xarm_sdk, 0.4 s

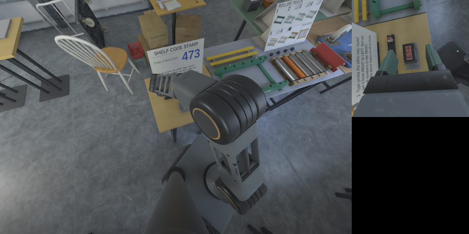R 303 368 1012, 66 -44 -61, -55 -84 1, 66. Base. Camera -16 202 1525, 29 23 -93, 62 -78 0
arm.set_servo_cartesian([303.0, 367.9, 1011.6, 179.2, -52.6, -32.7])
arm.set_gripper_position(595)
base.move(0.0, 0.0, 0.0)

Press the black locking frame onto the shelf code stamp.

finish()
